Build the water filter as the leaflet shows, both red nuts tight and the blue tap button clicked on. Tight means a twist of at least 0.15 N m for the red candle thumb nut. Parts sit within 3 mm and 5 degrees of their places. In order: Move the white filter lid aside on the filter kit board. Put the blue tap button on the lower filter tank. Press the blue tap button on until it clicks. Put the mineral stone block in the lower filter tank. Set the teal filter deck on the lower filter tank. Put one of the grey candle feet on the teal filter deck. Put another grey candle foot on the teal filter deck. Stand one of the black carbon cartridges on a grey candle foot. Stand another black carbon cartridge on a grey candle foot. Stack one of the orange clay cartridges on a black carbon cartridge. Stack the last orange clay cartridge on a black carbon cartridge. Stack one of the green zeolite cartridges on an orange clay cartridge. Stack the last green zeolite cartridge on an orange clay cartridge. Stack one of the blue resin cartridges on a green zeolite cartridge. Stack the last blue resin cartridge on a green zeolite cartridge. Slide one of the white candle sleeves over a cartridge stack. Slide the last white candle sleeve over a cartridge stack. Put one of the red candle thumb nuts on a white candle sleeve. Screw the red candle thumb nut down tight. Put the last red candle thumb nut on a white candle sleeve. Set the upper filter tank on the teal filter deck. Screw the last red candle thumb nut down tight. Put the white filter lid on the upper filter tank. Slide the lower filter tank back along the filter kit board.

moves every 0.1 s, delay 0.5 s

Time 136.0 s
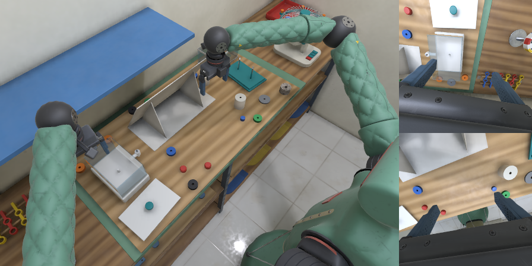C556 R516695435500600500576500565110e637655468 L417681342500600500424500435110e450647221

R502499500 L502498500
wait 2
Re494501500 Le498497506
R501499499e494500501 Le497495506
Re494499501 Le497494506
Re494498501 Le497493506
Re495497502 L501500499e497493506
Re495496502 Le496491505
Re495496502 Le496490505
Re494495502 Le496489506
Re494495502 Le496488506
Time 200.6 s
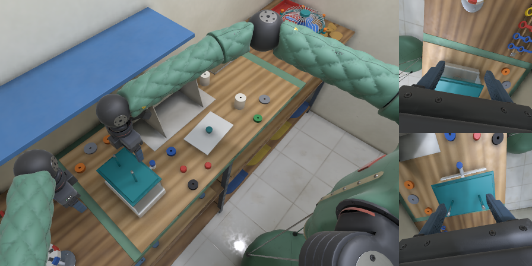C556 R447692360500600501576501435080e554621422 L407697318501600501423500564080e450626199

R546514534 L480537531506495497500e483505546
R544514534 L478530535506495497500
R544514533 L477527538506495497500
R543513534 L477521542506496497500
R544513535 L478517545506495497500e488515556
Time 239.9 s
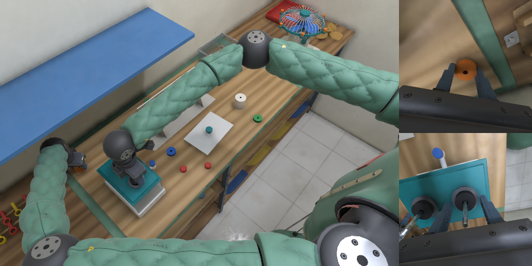C556 R445713344500600500576499435057e548633414 L374751374497598520400497499040e435642265

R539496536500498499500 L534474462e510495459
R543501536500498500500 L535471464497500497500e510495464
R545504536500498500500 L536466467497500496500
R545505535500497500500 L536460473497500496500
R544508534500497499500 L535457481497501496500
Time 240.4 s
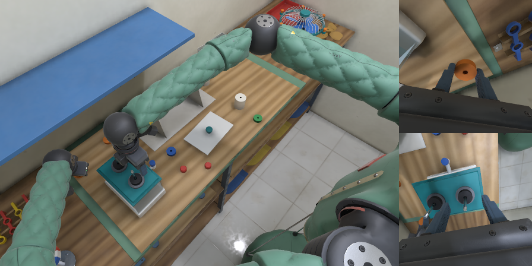C556 R451698349499600500576500435064e552624420 L385734358485594531401485497041e437632236

R544509534500497499500e533505528 L534454489497501497500
R544510534500497499500e536504528 L533453500497500497500
R544510533500497500500e536507526 L532454510497500497500
R546512532500497500500e538507525 L532458523
R547513530500497500500 L531465532498500498500e488484532
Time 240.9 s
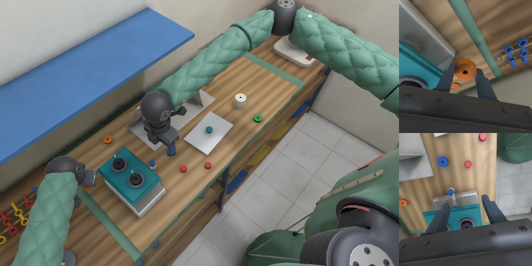C556 R473699368499600500579501438064e571622441 L403717342489596527401489498040e444628212

R547513529500497499500 L528477537497500497500e485484543
R547514528500497499500 L523487537497500496500e485487547
R546516528500497500500 L516500526496500496500e488493540
R545516528500497500500 L508505513497500496500
R545516528500497499500 L504504503498500497500
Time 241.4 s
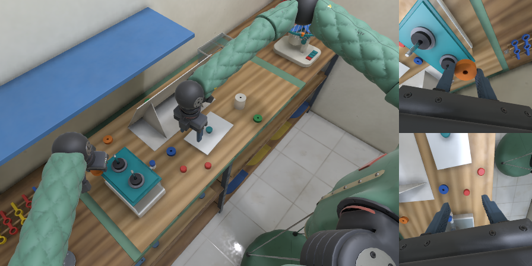C556 R496706385499600500582500443064e593623457 L419695346493597523400493498040e446624208

R545516529500497500500
R544517530500497500500
R544518532500497500500e546509510
R543518532500497500500e543507507
R543518533500497500500e544508505
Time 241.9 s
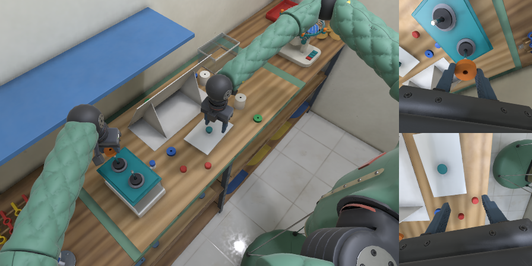C556 R519714400500600500585500447064e617625469 L427693359500598517400500498040e441618224

R542519532500497500500e546510504
R543520533500498499500e546510503 L501500499
R541518533500498499500e544507501
R540519532500498500500
R538520529
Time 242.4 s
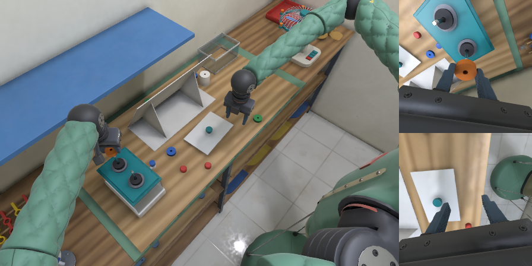C556 R542724417500600500588500452064e644629475 L427693360500599517400500498040e441618225

R534519526501499500500
R525516519
R514511511
R506506505
hold
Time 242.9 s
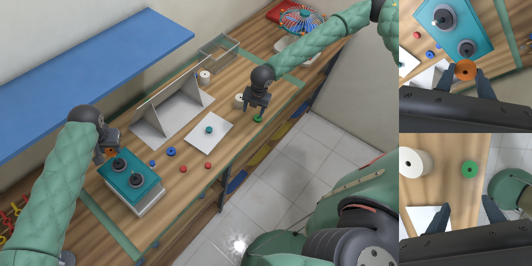C556 R563735434500600499590500456064e671633476 L427693359500599517400500498040e441619225

hold
hold
L503504500
L503510501
L502513500
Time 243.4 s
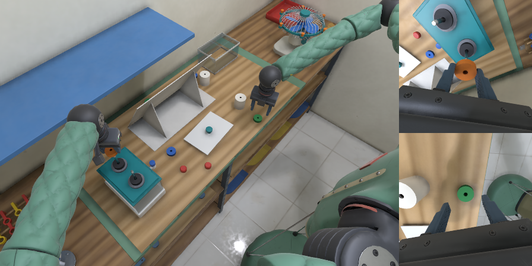C556 R571742441500600500590500457064e683637475 L427693360500599517400500498040e441619225

L501513500
L501517500e497502510
Re493498501 L502521500
L502525499
L502527499
